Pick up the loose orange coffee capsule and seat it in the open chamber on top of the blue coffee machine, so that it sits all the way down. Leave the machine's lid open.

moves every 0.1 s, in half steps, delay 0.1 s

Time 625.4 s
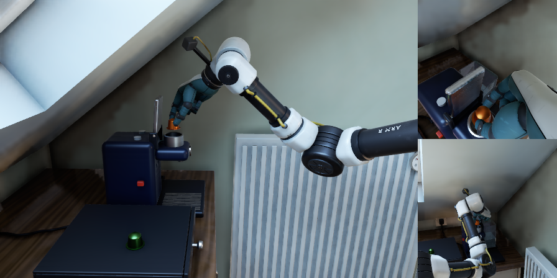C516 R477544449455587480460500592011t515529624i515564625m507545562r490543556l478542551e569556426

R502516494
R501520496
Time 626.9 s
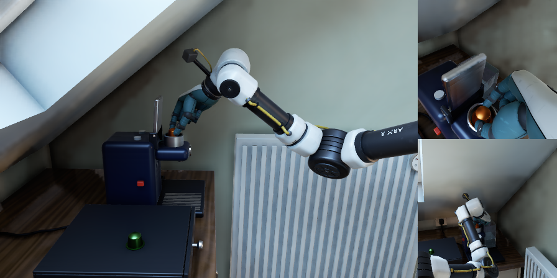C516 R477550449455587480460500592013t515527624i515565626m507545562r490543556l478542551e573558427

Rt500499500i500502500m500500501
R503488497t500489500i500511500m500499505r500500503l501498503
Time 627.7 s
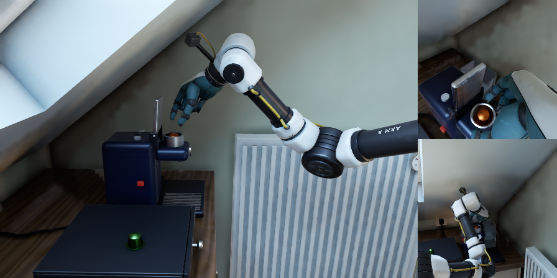C516 R480541444454587481463500593033t515514624i515580626m507543573r490540564l478540556e568557425

R528484454500510500500
R519488468l501500502
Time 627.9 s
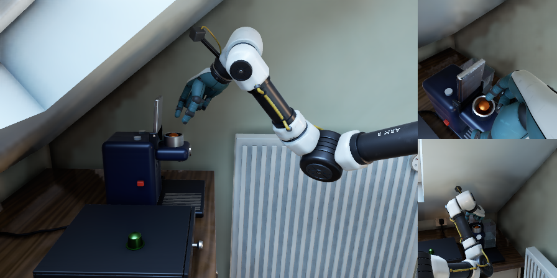C516 R483539439453587483467500594034t515513624i515580626m507544574r490540565l478540557e567559423

Rr500500501
hold
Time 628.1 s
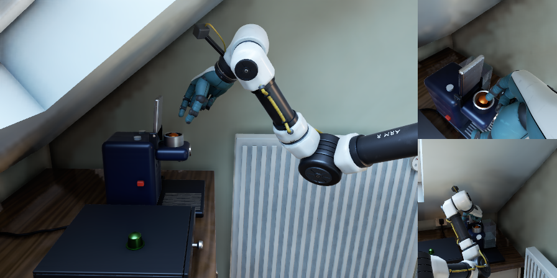C516 R485538436452586485469500595034t515513624i515580626m507543574r490540565l478540558e565560421

hold
hold
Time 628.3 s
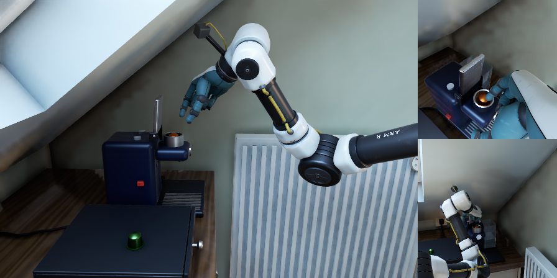C516 R485538435452587484469500595034t515513624i515580626m507543574r490540566l479540559e565560421

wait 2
R502496494
hold
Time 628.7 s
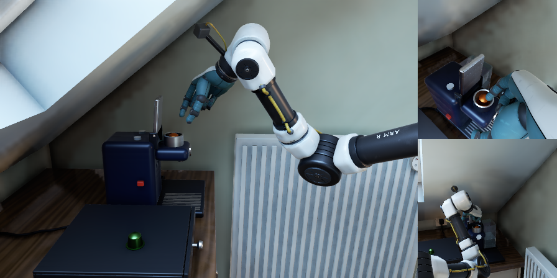C516 R485538435453587484469500595034t515513624i515580626m507543574r490540566l479540559e565560421

R501496496
hold
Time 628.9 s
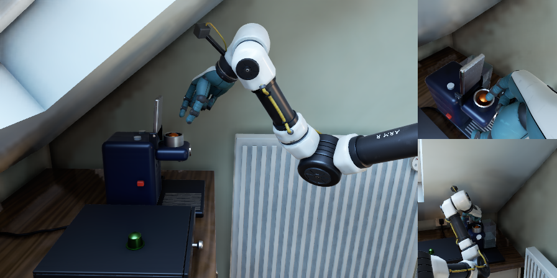C516 R485538435453587484469500595034t515513624i515580626m507543574r490540566l479540559e565560421

hold
hold
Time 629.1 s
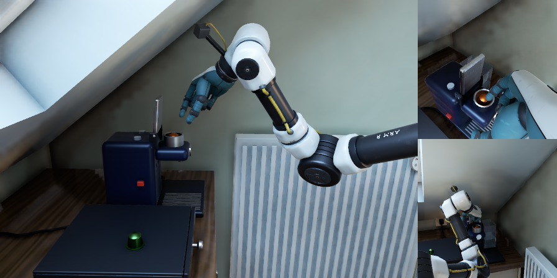C516 R485538435453587484469500595034t515513624i515580626m507543574r490540566l479540559e565560421

hold
hold
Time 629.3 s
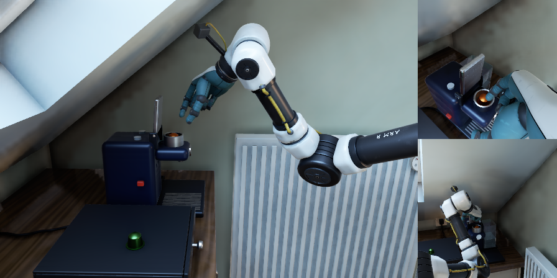C516 R485538435453587484469500595034t515513624i515580626m507543574r490540566l479540559e565560421

hold
hold
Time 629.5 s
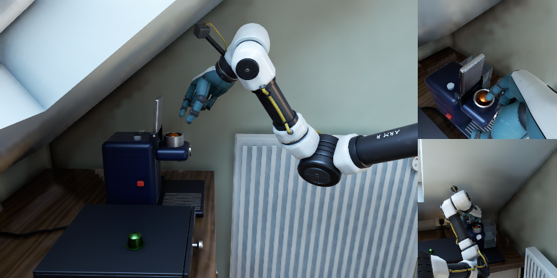C516 R485538435453587484469500595034t515513624i515580626m507543574r490540566l479540559e565560421

done
